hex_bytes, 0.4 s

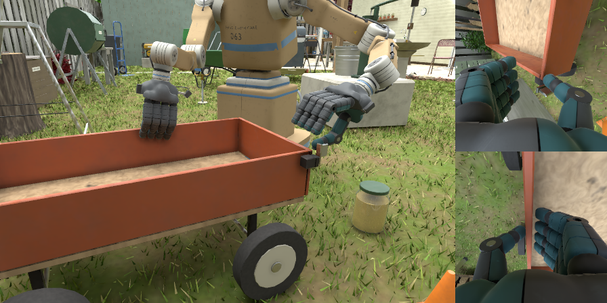R -260 293 1036, -18 98 -10, 43 -1 -90, 17, tips 0 -24 181, 43 19 184, 14 19 184, -14 19 184, -43 19 184. L 244 234 815, -75 59 -30, 50 80 33, 55, tips 0 41 180, 43 -40 184, 14 -40 184, -14 -40 184, -43 -40 184. Camera 681, 0 34 94, 100 0 0

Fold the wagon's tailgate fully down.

800800800800800800F1E8007E48018007B58008007B58008007B58008007B5800AE28BC9463E7887887A0F800833803800800800800800800800800800800800800
